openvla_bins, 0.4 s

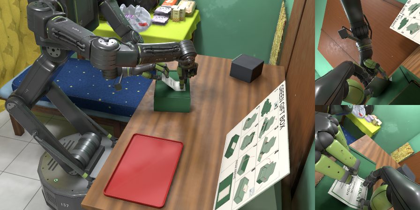R 104 -91 1419, -1 83 56, 19 -55 81, 30, tips 15 23 125, 24 68 125, 7 69 125, -10 40 66, -22 39 60. L 28 -118 1406, 79 36 50, -61 56 56, 6, tips 15 -37 124, 24 -58 124, 7 -58 125, -10 -43 56, -22 -42 51. Base. Camera 1615, 2 -82 -57

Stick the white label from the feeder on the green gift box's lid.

129 128 128 128 128 128 79 127 129 128 128 129 128 128 128 128 128 128 128 128 128 128 118 127 128 128 128 128 17 127 128 127 128 128 128 128 128 128 128 128 128 128 128 128 128 128 128
